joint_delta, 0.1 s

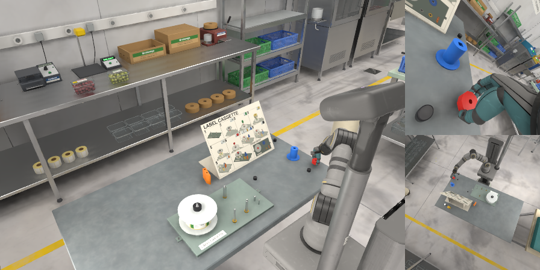R joints 63 48 9 84 24 15 -44, 411 -446 29, 0 0 -100, 79 -61 0, 33, tips 13 15 104, 18 61 105, 3 61 105. Torso joints 579. Base. Camera -305 752 1062, 70 -46 -55, -57 -82 -4

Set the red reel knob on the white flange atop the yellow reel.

R485462481504496532521485t501518496i499486497m500493498 B500500500
